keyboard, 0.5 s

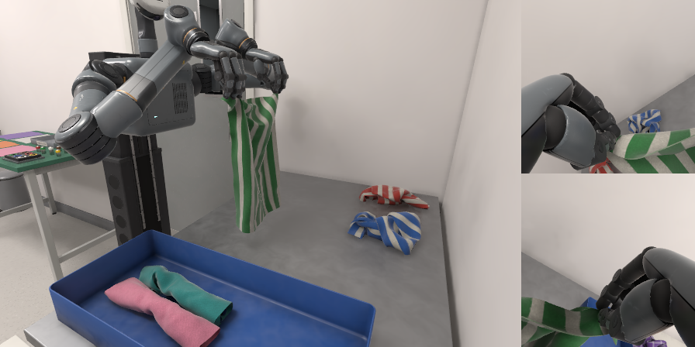R -66 40 705, 21 96 -16, 77 -26 -58, 0, tips 16 45 121, 24 57 124, 6 55 124, -13 52 121. L 39 39 893, 23 97 -11, -88 26 41, 0, tips 17 -50 119, 24 -56 124, 6 -58 125, -13 -52 121. Base. Camera 1260, 0 32 95, 100 0 0

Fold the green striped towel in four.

R> w1 q3 L> r1 q1
